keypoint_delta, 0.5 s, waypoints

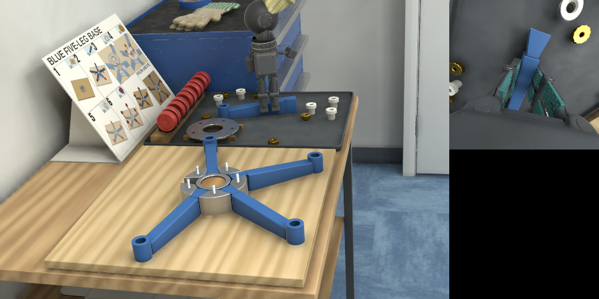R 55 620 1618, 1 100 0, 1 0 -100, 24. Base. Camera 657, -4 42 91, 99 10 0

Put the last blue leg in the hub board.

R477451459501500476500500525 B500500500
